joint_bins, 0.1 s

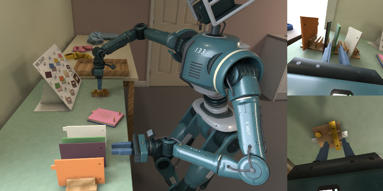R joints 102 59 -122 84 -81 68 -150, 492 -402 63, 1 0 -100, 15 99 0, 40. L joints 6 45 -50 113 -66 -44 -77, 486 183 63, 99 -14 0, -14 -99 1, 22. Torso joints 397. Base. Camera 572 801 604, -26 -86 -45, -96 26 5

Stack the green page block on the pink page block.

128 128 128 128 128 128 128 94 131 126 128 125 130 130 127 52 128 128 128 128
